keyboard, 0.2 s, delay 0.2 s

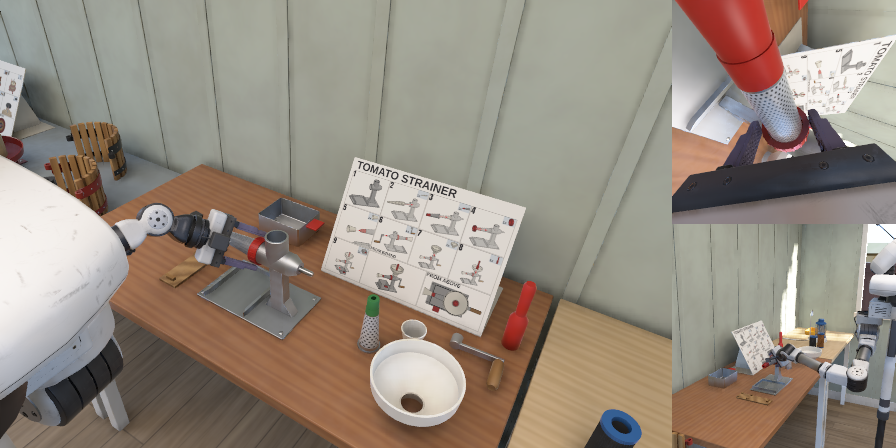R -152 664 852, 86 47 21, 32 -80 51, 65. Base. Camera 814, 2 57 82, 100 -4 0

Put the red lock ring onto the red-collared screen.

> r1 k17 j11
